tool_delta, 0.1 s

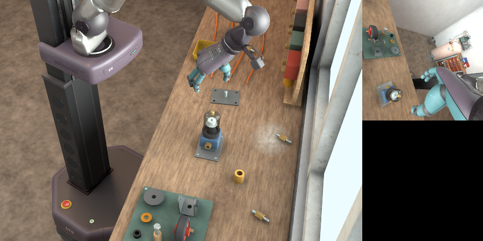R 92 875 1026, 3 96 29, -95 11 -29, 76, tips 15 2 124, 24 92 125, 6 92 125, -10 40 66, -21 39 60. Base. Camera 1179, 1 71 70, 100 -1 0

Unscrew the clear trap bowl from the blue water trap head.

R495459496489530509500t500500500r500500500l500500500 B500500500
